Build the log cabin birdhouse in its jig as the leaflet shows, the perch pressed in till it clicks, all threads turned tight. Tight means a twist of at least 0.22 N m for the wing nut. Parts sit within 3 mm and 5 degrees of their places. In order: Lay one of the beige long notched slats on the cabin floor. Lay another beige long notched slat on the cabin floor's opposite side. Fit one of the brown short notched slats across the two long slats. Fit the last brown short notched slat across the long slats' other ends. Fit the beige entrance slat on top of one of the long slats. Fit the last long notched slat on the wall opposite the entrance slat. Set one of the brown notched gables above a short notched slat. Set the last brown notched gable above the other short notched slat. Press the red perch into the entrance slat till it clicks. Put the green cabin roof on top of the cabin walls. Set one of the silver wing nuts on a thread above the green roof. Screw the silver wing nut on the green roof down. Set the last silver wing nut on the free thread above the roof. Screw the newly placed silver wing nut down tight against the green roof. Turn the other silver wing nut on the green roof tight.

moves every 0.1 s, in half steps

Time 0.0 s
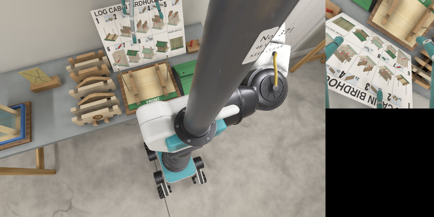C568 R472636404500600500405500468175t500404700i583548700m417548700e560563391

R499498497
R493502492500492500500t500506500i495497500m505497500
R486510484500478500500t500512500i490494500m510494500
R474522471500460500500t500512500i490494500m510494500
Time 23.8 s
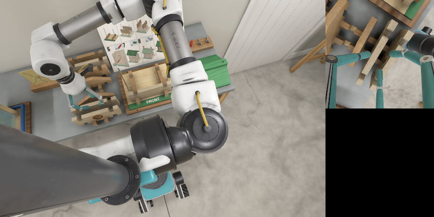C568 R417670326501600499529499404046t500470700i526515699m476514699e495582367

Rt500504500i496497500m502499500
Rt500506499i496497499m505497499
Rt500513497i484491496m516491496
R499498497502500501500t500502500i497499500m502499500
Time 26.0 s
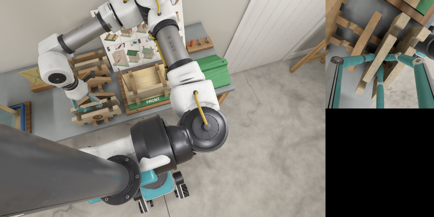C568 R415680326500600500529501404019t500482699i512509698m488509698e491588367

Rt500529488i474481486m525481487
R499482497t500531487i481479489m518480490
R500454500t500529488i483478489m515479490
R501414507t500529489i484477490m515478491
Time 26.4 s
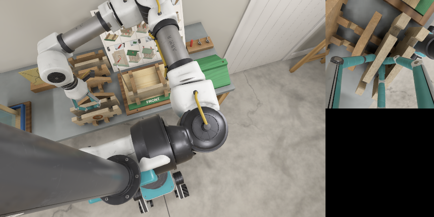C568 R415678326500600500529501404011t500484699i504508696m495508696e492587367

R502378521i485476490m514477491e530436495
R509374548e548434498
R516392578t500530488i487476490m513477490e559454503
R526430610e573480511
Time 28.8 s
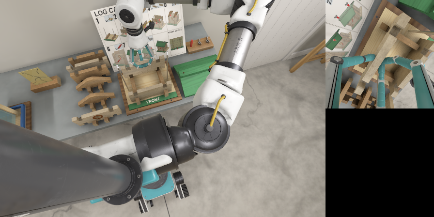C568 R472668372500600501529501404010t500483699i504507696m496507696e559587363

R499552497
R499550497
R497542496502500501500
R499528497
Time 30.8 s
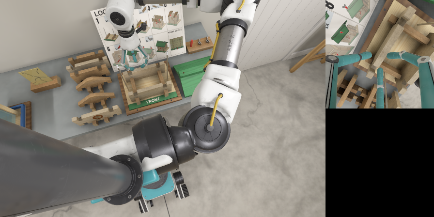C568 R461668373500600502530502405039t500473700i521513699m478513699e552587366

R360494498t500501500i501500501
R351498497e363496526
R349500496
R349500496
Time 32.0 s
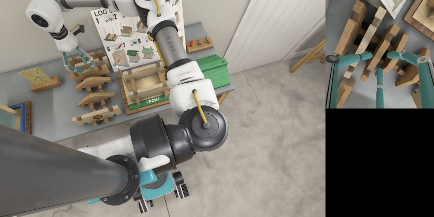C568 R402670373500600500531500405040t500473699i522513700m478513700e490590367

hold
R499500497500500500500
hold
hold
R498518495500502500500
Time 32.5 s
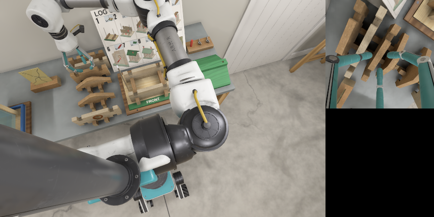C568 R401670373500600500531500405040t500473699i522513700m478513700e490590367

R497538492500504500500
R498554490
R497554492
R498538495
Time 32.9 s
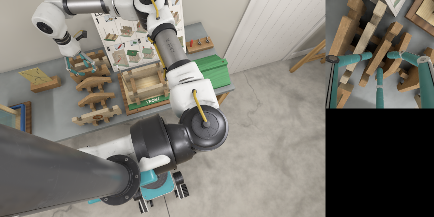C568 R401678372500600500529500404040t500473699i522513700m478513700e489594367

hold
hold
hold
hold
Rt500502500i497498500m502498500
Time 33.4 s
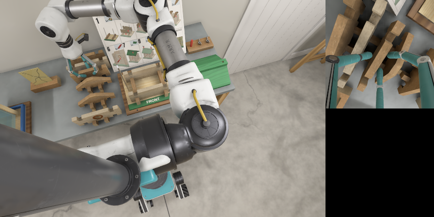C568 R401680372500600500529500404040t500473699i522513700m478513700e489595367

Rt500508500i492495500m507496500
Rt500512500i489494500m510494500
Rt500511500i495497500m509495500
Rt500499500i500499500m505497500
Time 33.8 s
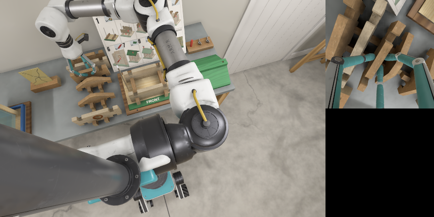C568 R401680372500600500529500404022t500482700i514510700m486510700e489595367

Rt500506498i493494497m506495497
Rt500516494i480486491m517488492
Rt500527490i469481485m528482485
R499494497t500530487i473481485m527481485
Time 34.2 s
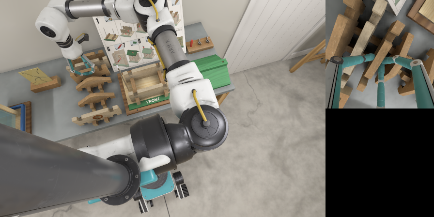C568 R401680372500600500529500404010t500482699i504507697m495507697e489595367

R499470497t500532487i480481489m522481488
R500442496500502500500t500529489i481480489m520480488
R510414494500510500500i481478488m520478488
R525398490500520500500i481477488m519478488
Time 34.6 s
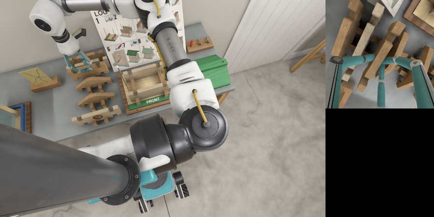C568 R402671372500600500526500403010t500483699i504507697m496507697e490592367

R548400489500538500500e551440506
R569408488500554500500i483477488m518477488e574442509
R586416490500564500500e586444508
R594420492500570500500
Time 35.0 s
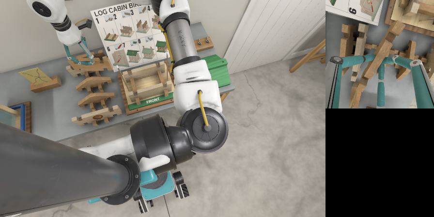C568 R413657371499600500497500400010t500482699i504507697m496507697e501582369

R598422494498572499500t500530488i484477489m517477489
R599424495498574499500
R598424494499574497500i485476489m516477489
R597424491499574497500
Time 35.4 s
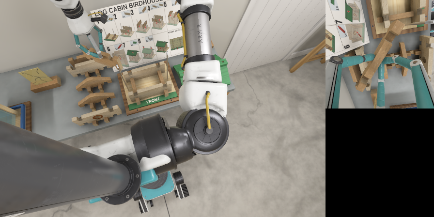C568 R428646370499600500462500408010t500482699i504506697m496506697e517574368

R594424483499574497500i486476490m515477490
R593424476498574499500
R588424464500574500500i487476490m514477490
R585426454500572500500
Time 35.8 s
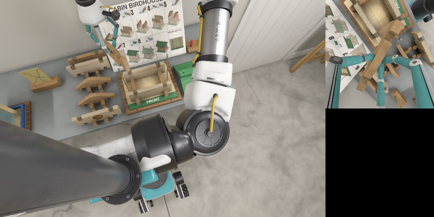C568 R443634367499600500427500431009t500481699i504505697m496506697e532567365

R574442444499568497500t500532487i488476490m513477490e572460470
R562468437499560497500
R544520446499546497500i489476490m512476490
R528572458498532499500
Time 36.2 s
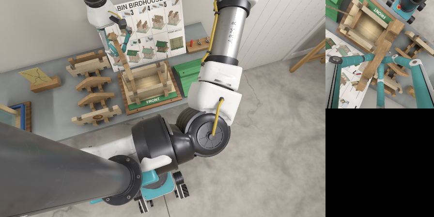C568 R454628358500600501408500461009t500481699i504505697m496505697e543562361

R517614471498520499500i490476491m511476490
R509634478498512499500
R505622482500508500500i491476491m510476491
R503598486
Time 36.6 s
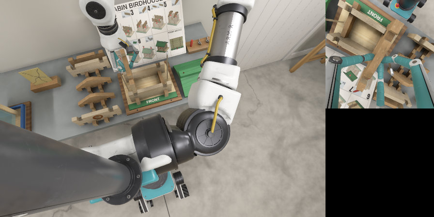C568 R457650354500600500405500470009t500480699i505505697m496505697e544569364

R502560492
R501530494500502500500
hold
hold
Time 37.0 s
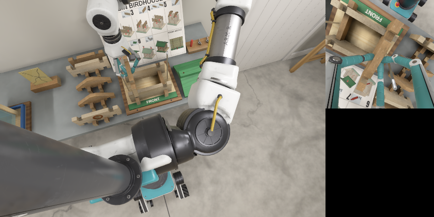C568 R457656354500600500404500471009t500480699i505505697m496505697e544573365

hold
hold
R495514497e502502501
R492532498498502499500
R492548498
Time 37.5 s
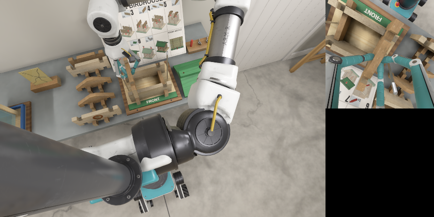C568 R457659354500600500404500472009t500480699i505505697m496505697e543573365

R495554497t500534486i492477492m510477491
R499550497
R499542497
R499526497
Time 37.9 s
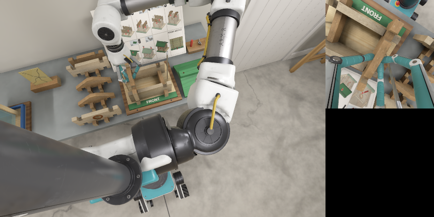C568 R456667354501600499404500472009t500480699i505505697m496505697e542577367

hold
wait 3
Rt500518494i494491497m507490496
R497496496t500500501i499500500m500500501
Rt500499500i501500500m499500500
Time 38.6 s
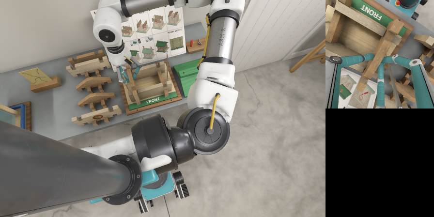C568 R456668354500600499404500472012t500479700i505506698m495506698e542578367

R497492496t500498500i502500500m498500500
R498470499t500499499i502500499m498500499
R498438499t500498499i502501499m498501499
R496398500500498500500t500492500i514507501m486507501
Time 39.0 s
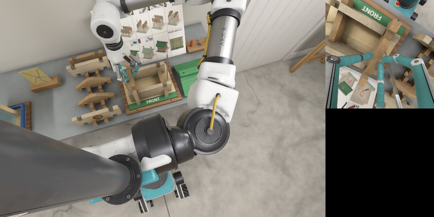C568 R456663354500600499404500472017t500476699i508507697m493507697e542576366

R494368499500496500500t500492500m486507502
R491348500500494500500t500496500i512505502m488505502e508436475
R490344502500494500500t500502500m494502501e505434473
R487358504500490500500t500504501i503501501
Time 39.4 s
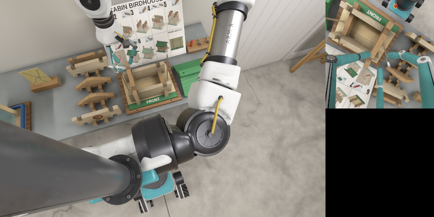C568 R455639355500600499405500469040t500471699i521513699m478513699e543567363

R479384510500486500500t500503500
R463436519501474498500t500502500
R446488531501462498500
R425534545501448498500
